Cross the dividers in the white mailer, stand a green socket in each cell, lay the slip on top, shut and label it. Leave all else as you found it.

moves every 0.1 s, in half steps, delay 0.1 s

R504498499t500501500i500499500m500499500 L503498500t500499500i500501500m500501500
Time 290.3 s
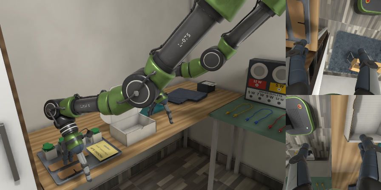C520 R520631513500600500426500568126t500425646i512574647m488574647e579547486 L437632409500600500574500432126t500575645i512426647m488426647e502548395

R504498499501500501500t500509500i500491500m500491500 L504498499500502503500t500491500i500509500m500509500
R503498500502500506500t500512500i500488500m500488500 L507498496502502506500t500488500i500512500m500512500
R501498499504500507500t500511500i500489500m500489500 L518504487505506512500t500489500i500511500m500511500
R503498497505500509500t500510499i500490499m500490499 L533512474507510517500t500489500i500511500m500511500
R500494494508496515500t500511500i500489500m500489500 L555522454506514516500t500489500i500511500m500511500
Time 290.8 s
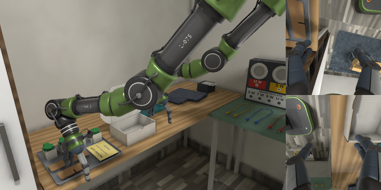C520 R520632513498600501427497568106t500438646i512561647m488561647e582549484 L438632409497600502572503431107t500563646i512439647m488439647e508553392

R497488487511490525500t500511500i500489500m500489500 L576532435504516510500t500489500i500511500m500511500
R487474477515476535500t500512500i500488500m500488500 L590540420499516501500t500489500i500511500m500511500
R475462463519458542500t500511500i500489500m500489500 L596544415496514493500t500489500i500511500m500511500
R459448451520438544500t500511500i500489500m500489500 L587542423495510488500t500489500i500511500m500511500
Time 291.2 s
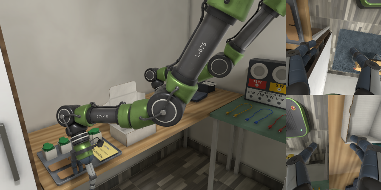C520 R518629511484599507423484562079t500451646i512547647m488547647e591557478 L449638399492600504566508425080t500549646i512452647m488452647e525563385

R447438440520420541500t500511500i500488500m500488500 L572534436495508488500t500497500i500503500m500503500
R436428434516408534500t500512500i500488500m500488500 L549524456t500486498i500511499m500511499
R431422428513400526500t500512500i500488500m500488500 L528512475498502494500t500497500i500502500m500502500
R425418425509398519500t500512500i500488500m500488500 L512504489t500486498i500511499m500511499
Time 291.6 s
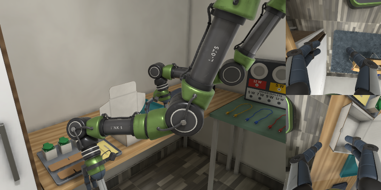C520 R509620501461592504411461523052t500465646i512534647m488534647e595560471 L460643389498600502563503422059t500538645i512462647m488462647e532565382

R423414422505396514500t500504499i500496499m500496499 Lt500503500i500499500m500499500
R421414423503398516500t500514496i500489497m500489497 Li500498500m500498500
R424414423502400520500t500504499i500497499m500497499
R425416425503402527500t500512497i500491498m500491498
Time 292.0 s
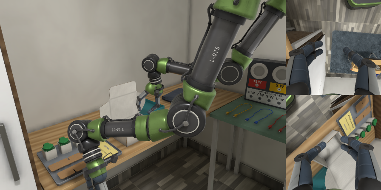C520 R496606489456588483416453472029t500477644i512523645m488523645e588557469 L460643388499600502563502422057t500537645i512463646m488463646e532565382

R427418426504402534500t500497502i500501502m500501502
R427418426505402541500t500505499i500496500m500496500
R428420428504402544500t500495502i500503501m500503501
R429422429504406544500t500496501
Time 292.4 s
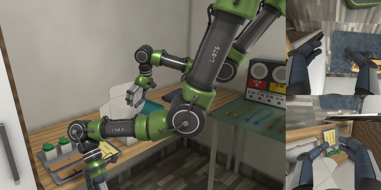C520 R484594476456580460452441435022t500481644i512520646m488520646e582554468 L460643388499600502563502422060t500539645i512462647m488462647e532565382

R432424432505410541500i500503501m500503501
R440434441505422536500
R450446453502436530500
R469464468502456520500
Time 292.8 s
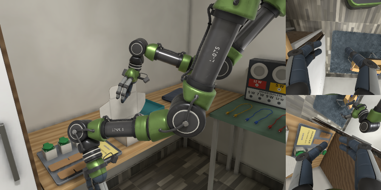C520 R473582465463573442501438422030t500476645i512523647m488523647e576549468 L460643388499600502563502422060t500539645i512462647m488462647e532565382

R484478482
hold
hold
hold
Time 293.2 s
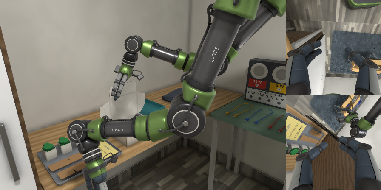C520 R470579462468571437516439423030t500476645i512523647m488523647e574548468 L460643388499600502563502422060t500539645i512462647m488462647e532565382

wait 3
R506496500 L503496500
hold
hold
R506498500
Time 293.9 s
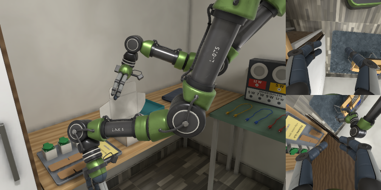C520 R470578462467571437516439423030t500476645i512523647m488523647e574548468 L460643388499600502563502422060t500539645i512462647m488462647e532565382

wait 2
R503496500 L503496500
R503486500e499486501 L503486500e499488501
R503470500e499470501 L503472500e499472501
R503456500e499456501 L504458499e499458501
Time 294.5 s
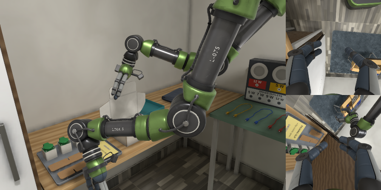C520 R470577462467571437516439423030t500476645i512523647m488523647e574547468 L460642388499600502563502422060t500539645i512462647m488462647e532564382

R504454499e499452501 L504454499e499454501
R504466499e499464501 L504464499e499464501
L503480500
hold
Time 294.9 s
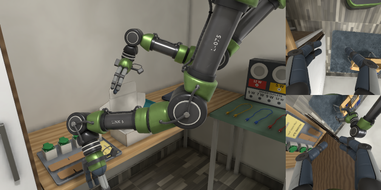C520 R470571462467571437516439423030t500476645i512523647m488523647e574541468 L461636388499600502563502422060t500539645i512462647m488462647e532558382

hold
hold
hold
hold
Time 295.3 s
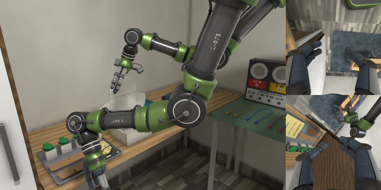C520 R470571462467571437516439423030t500476645i512523647m488523647e574541468 L460636388499600502563502422060t500539645i512462647m488462647e532558382

hold
B504499500
B511497501
B519495502
B526493502
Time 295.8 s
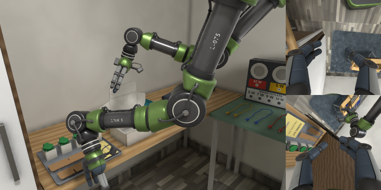C520 R468571464467571437516439422030t500476645i512523647m488523647e572540471 L459636390499600502563502423060t500539645i512462647m488462647e530558385

B532492502
B539490503
B544489504
B549487504
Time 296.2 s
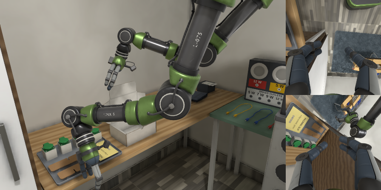C520 R459571477468571437517439423030t500476645i512523647m488523647e563540484 L450636403499600502564502423060t500539645i512462647m488462647e521558398

B552487504
B555486505
B557486505
B558485505
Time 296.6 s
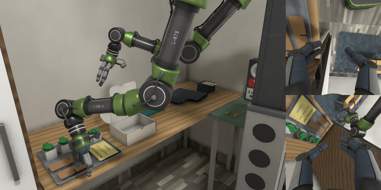C520 R445571494469571437518439423030t500476645i512523647m488523647e549540503 L437636420499600502565502424060t500539645i512462647m488462647e509558416

B558485505
B557485505
B555486504
B552487504
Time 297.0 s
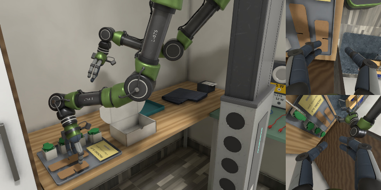C520 R430571513470571436519439423030t500476645i512523647m488523647e535541522 L424636439499600501566502425060t500539645i512462647m488462647e496558435

B548488504
B543489504
B537490503
B531492503
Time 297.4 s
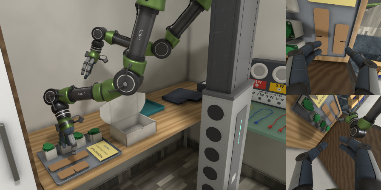C520 R419571526471571436520439424030t500476645i512523647m488523647e523541537 L413636452499600501567502426060t500539645i512462647m488462647e485558449

B525494502
B518496501
B511497501
hold
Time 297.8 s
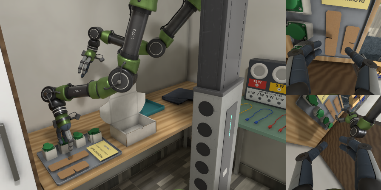C520 R414571533471571436520439424030t500476645i512523647m488523647e518541543 L408636458499600501567502426060t500539645i512462647m488462647e480558456

hold
hold
hold
hold
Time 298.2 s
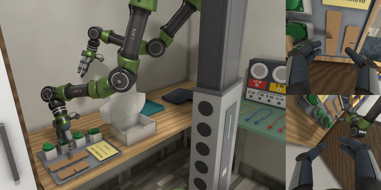C520 R414571532471571436520439423030t500476645i512523647m488523647e518541544 L409636458499600502567502426060t500539645i512462647m488462647e480558456

hold
hold
hold
hold
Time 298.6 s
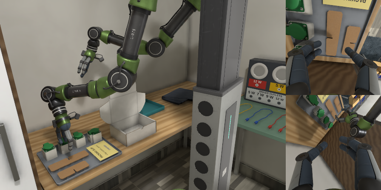C520 R414571533471571436520439424030t500476645i512523647m488523647e518541544 L408636458499600501567502426060t500539645i512462647m488462647e480558456

hold
hold
L501516501
L500538503
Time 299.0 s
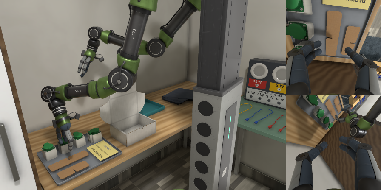C520 R414571532471571436520439424030t500476645i512523647m488523647e518541544 L408636458499600501567502426060t500539645i512462647m488462647e480558456

L497560505
L498572507500502500500
L498572507
R504498499 L501566504
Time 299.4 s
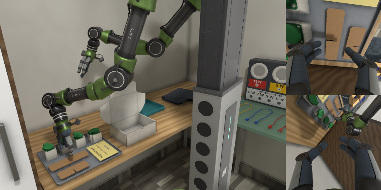C520 R414571532471571436520439424030t500476645i512523647m488523647e518541544 L408647459499600501567501426060t500539645i512462647m488462647e475556457

L500556503
L501548501
L501538501
L503528500t500496500i500504500m500504500
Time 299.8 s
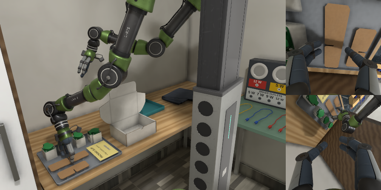C520 R414571532471571436520439424030t500476645i512523647m488523647e518541544 L407656459499600501567502425060t500539645i512462647m488462647e469554458

L503516500t500497500i500502500m500502500
L503508500t500496500i500503500m500503500
L503502500t500497500i500503500m500503500
Lt500495500i500505500m500505500
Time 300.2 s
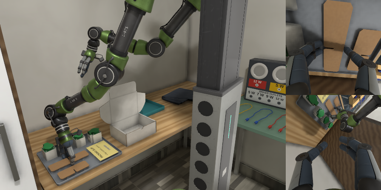C520 R414571532471571436520439424030t500476645i512523647m488523647e518541544 L407658459499600502567502425053t500535645i512465647m488465647e467553459

Lt500495500i500505500m500505500
Li500505500m500505500
Lt500499500i500501500m500501500
Lt500495499i500503499m500503499
R505504493499500499500 L503492500t500491499i500506499m500506499
R507518481499502496500 L503480500t500491498
